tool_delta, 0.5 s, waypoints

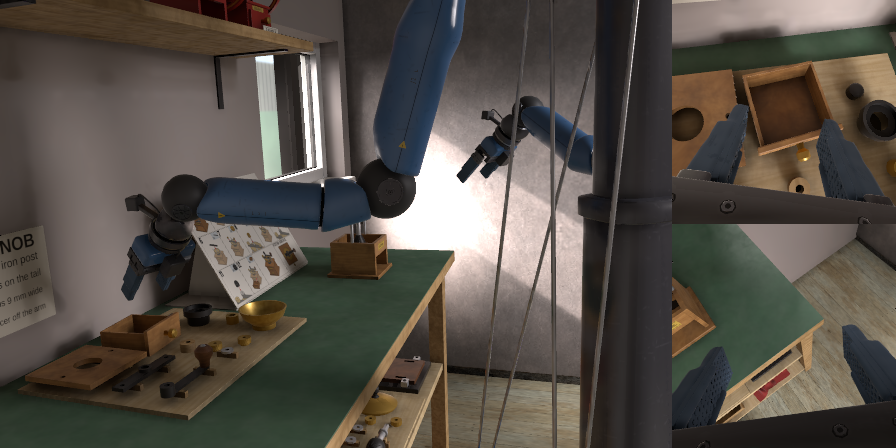R 360 178 1593, -47 71 53, 74 0 67, 94. L -358 284 1037, -50 75 44, 65 0 76, 59. Base. Camera 1219, -1 18 98, 100 6 0

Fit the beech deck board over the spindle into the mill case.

R500500500 L462344533526500472500 B500500500
